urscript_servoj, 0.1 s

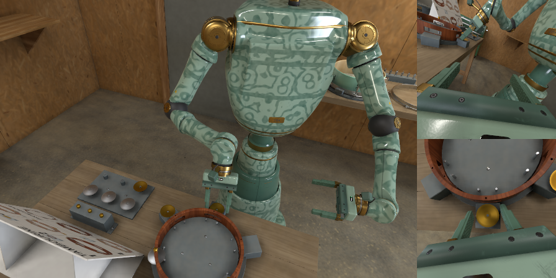R joints 11 31 -35 111 35 -94 -101, 430 -222 871, 48 -7 -87, -15 -99 -1, 58. L joints 37 26 -59 44 -74 107 -149, 383 120 885, -28 -96 -7, -95 26 15, 110. Torso joints 431. Base. Camera 953 -275 1590, -77 2 -63, -1 100 4
servoj([0.1898, 0.5331, -0.6164, 1.9385, 0.6192, -1.6354, -1.7702]) # right
rq_move(122) # right
servoj([0.6418, 0.4606, -1.0370, 0.7745, -1.2976, 1.8645, -2.6054]) # left
rq_move(0) # left
set_torso([0.431])
set_base([0.000, 0.000, 0.0000])

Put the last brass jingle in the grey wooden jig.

servoj([0.1893, 0.5371, -0.5890, 1.9894, 0.6624, -1.7115, -1.7391]) # right
servoj([0.6414, 0.4610, -1.0367, 0.7756, -1.2975, 1.8638, -2.6048]) # left
